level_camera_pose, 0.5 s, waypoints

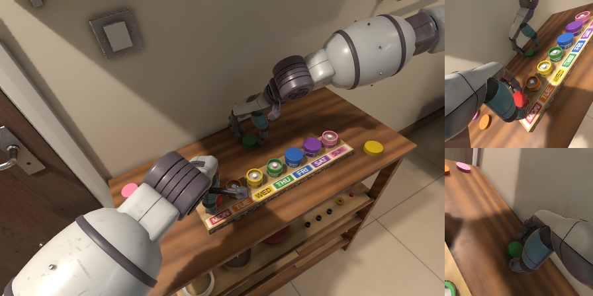R 22 577 588, 0 100 0, -84 0 55, 62, tips 21 17 153, 30 99 155, 5 99 154. L -87 544 349, 0 100 0, 2 0 -100, 43, tips 23 -25 154, 30 -90 155, 5 -88 154. Camera 609, -8 73 68, 99 11 0
R506644397500600500416500555062t500500500i500500500m500500500 L478636337500600500502500400043t500500500i500500500m500500500

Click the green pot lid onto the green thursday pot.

R506647397500600500416500555042t500513500i500490500m500490500 L477633337500600500502500400059t499509499i500492500m500490500
